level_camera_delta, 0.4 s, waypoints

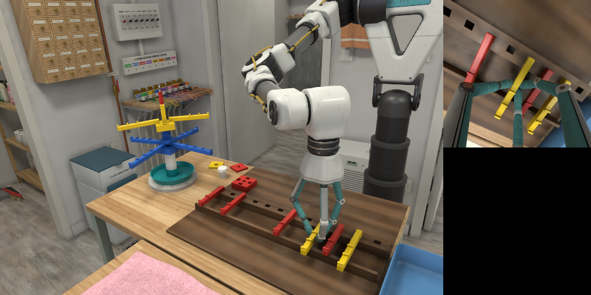R 182 449 555, 0 100 0, 79 0 -61, 9, tips 0 -15 199, 8 6 198, -6 6 199. Base. Camera 1339, -3 38 93, 100 7 0

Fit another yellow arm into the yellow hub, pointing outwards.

R500500500500500500519t500528488i474480486m526478485 B500500500
